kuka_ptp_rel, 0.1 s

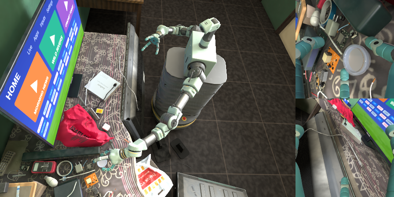R joints 15 50 -18 136 -98 41 -139, 404 -94 99, 38 92 -7, 91 -36 20, 142, tips 0 -82 147, 71 41 147, -71 41 147. L joints 51 64 -9 34 87 -54 40, 558 829 42, 80 31 -52, 8 -90 -42, 79, tips 0 48 147, 41 -24 147, -41 -24 147. Torso joints 163. Camera 373 997 1180, -2 -50 -87, -98 -14 11

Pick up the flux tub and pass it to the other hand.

L: SET_thumb({thumb_x 0.0, thumb_y -1.0, thumb_z -0.1})
